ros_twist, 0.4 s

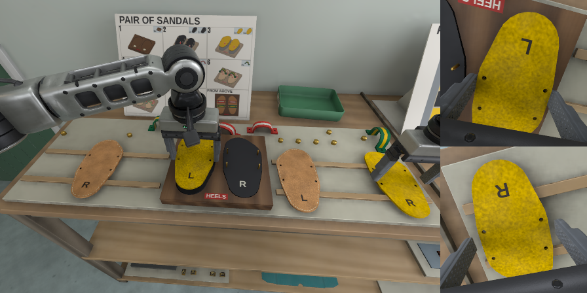R 416 -396 43, 0 0 -100, 2 100 0, 102. L 435 80 67, 0 0 -100, 1 100 0, 91. Base. Head 3 46. Camera 121 4 424, 69 4 -72, 5 -100 0

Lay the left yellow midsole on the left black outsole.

right_twist: {linear: {x: 0.000, y: 0.000, z: -0.029}, angular: {x: 0.00, y: 0.00, z: 0.00}}
right_gripper: {position: 0.102}
left_twist: {linear: {x: 0.000, y: -0.001, z: -0.026}, angular: {x: 0.00, y: 0.00, z: 0.00}}
left_gripper: {position: 0.087}
cmd_vel: {linear: {x: 0.000, y: 0.000}, angular: {z: 0.000}}
head: {pan: 0.00, tilt: 0.00}
